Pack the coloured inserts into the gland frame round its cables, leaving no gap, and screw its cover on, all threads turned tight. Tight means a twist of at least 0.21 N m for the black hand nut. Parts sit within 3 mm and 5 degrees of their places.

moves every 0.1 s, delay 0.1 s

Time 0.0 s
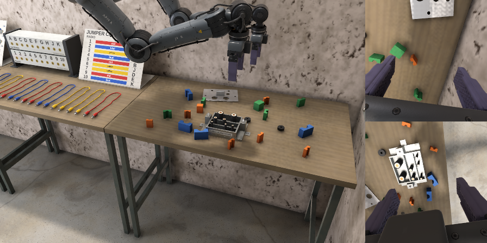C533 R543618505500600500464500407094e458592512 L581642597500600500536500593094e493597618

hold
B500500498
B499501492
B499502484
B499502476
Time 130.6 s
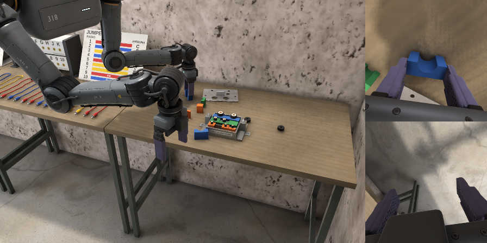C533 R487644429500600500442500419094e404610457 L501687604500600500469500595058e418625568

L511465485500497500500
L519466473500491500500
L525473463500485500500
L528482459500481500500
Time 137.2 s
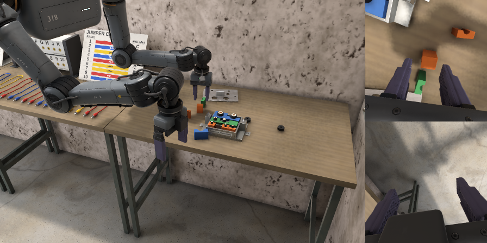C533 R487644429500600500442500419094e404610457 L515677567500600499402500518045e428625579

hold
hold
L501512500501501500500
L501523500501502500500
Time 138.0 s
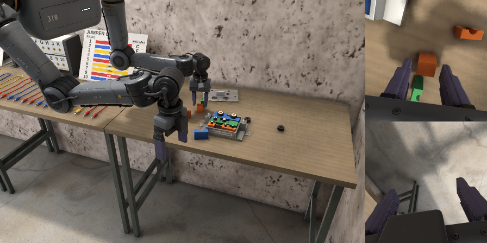C533 R487644429500600500442500419094e404610457 L514686568500600500402500519045e427626574

hold
L500500500500500500460
L500500500500500500460
L500500500500500500460
hold
L500500499500500500460
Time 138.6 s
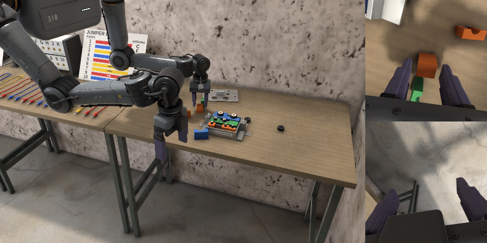C533 R487644429500600500442500419094e404610457 L514687568500600501402500519041e427626574

hold
L500497499
L502483497
L505468491
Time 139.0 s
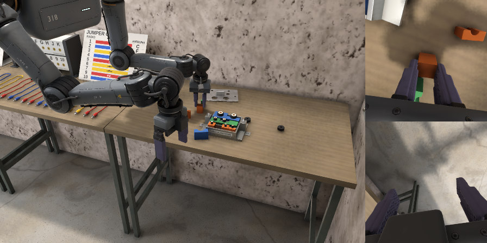C533 R487644429500600500442500419094e404610457 L514687568500600501402500519028e427626574

L510464477501502500500
L514469464502503500500
L516478462503504499500
L515486465504505499500
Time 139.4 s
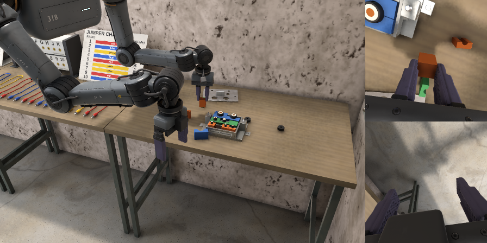C533 R487644429500600500442500419094e404610457 L517673558500600503402500522028e435625583

L517494459504506499500
L520498451504506499500
L522499447504505499500
L522500450504505499500
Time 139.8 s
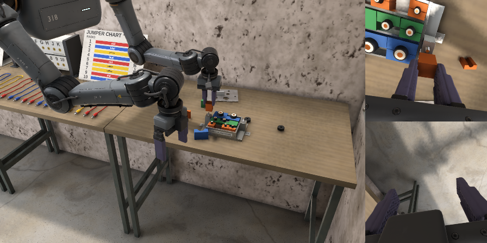C533 R487644429500600500442500419094e404610457 L524669539503600509405500530028e449623580

L518501459503505499500
L512502469502504499500
L506501483
L502500495
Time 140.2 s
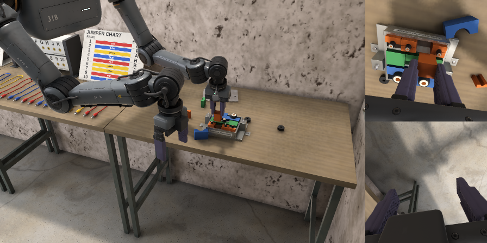C533 R487644429500600500442500419094e404610457 L531669520505599515407499536028e461619568

hold
hold
hold
L500502500
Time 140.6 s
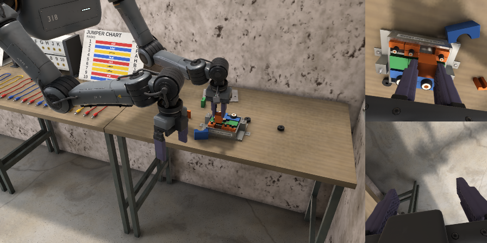C533 R487644429500600500442500419094e404610457 L531669519505599514407500537028e461619567

L500505500
L500506500
L500506500
L500505500
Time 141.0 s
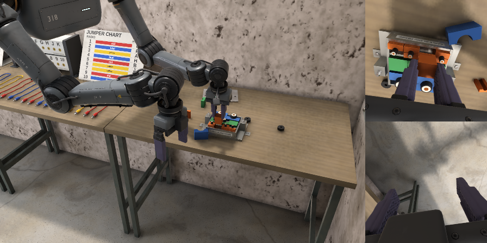C533 R487644429500600500442500419094e404610457 L531672519505599514407500537028e460619566

L499505500
L500505501
L500506501
L500506500
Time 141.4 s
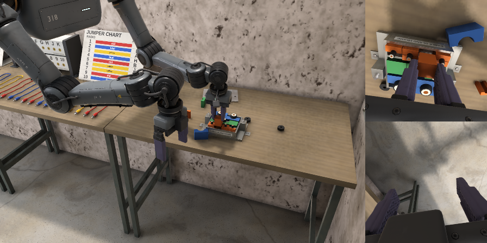C533 R487644429500600500442500419094e404610457 L531674519505599514407500537028e460619565

L500504500
L500503500
L500504500
L500504499
